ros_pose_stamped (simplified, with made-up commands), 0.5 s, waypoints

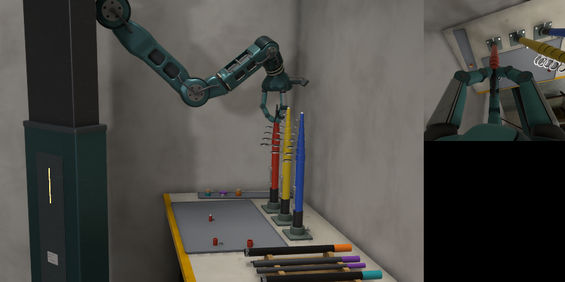R 486 -329 317, 2 -2 -100, -100 -3 -2, 7, tips 0 -13 152, 10 6 151, -10 6 151. Base. Camera -1062 -1232 548, 79 59 -17, 61 -80 1
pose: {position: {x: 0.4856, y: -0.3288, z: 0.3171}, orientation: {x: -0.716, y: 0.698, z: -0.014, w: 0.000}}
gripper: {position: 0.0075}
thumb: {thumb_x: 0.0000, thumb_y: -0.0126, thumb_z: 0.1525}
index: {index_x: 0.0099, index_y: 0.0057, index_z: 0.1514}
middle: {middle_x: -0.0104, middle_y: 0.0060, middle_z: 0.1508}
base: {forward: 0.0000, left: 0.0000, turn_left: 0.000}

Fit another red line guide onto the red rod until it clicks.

pose: {position: {x: 0.4637, y: -0.3330, z: 0.3871}, orientation: {x: -0.753, y: 0.655, z: -0.058, w: -0.037}}
gripper: {position: 0.0092}
thumb: {thumb_x: 0.0000, thumb_y: -0.0140, thumb_z: 0.1524}
index: {index_x: 0.0116, index_y: 0.0070, index_z: 0.1515}
middle: {middle_x: -0.0114, middle_y: 0.0066, middle_z: 0.1510}
